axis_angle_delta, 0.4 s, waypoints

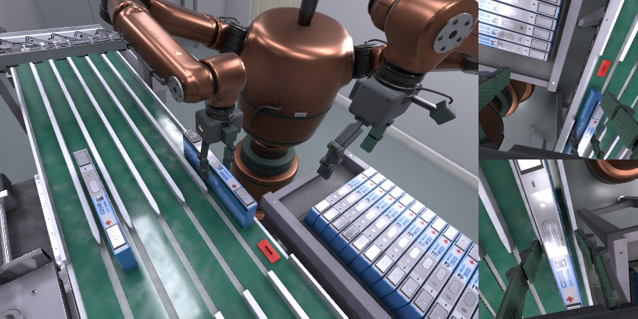R 568 -187 79, 0 0 -100, -71 71 0, 58. L 624 94 233, 0 0 -100, 71 -71 0, 138. Camera 1016 -113 577, -70 -2 -71, -15 98 11

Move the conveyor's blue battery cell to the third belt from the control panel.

right position: 0.0 0.0 -0.3; rotation: 0.66 -0.69 0.31 0.1; gripper: 1.8
left rotation: 0.68 -0.73 -0.06 0.1
